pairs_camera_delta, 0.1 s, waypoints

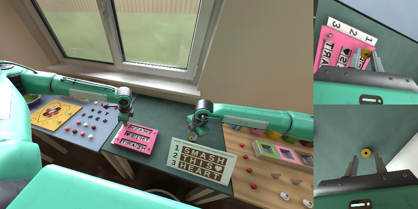R 206 175 596, 0 73 68, 40 63 -67, 39. L -186 108 639, -15 71 69, 6 -69 72, 26. Base. Camera 586, 0 -73 -69

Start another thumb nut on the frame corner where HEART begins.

R: position x=+0 y=+0 z=-1 | L: position x=-2 y=+4 z=+4 rotation rx=+0.1 ry=+0.5 rz=+0.1 grip=-9 | base forward=+0 left=+0 turn_left=+0.0
